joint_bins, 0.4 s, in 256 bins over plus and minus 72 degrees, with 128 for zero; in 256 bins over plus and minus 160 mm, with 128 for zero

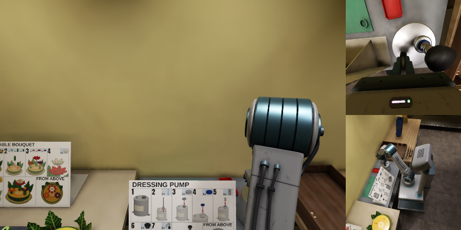R joints 17 24 -20 117 12 42 -38, 424 -243 193, -1 0 -100, -11 -99 0, 11. Torso joints 535. Base. Camera 14 140 813, 87 -9 -48, -11 -99 0

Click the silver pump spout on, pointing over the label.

129 130 129 128 129 126 127 1 128 128 128 128
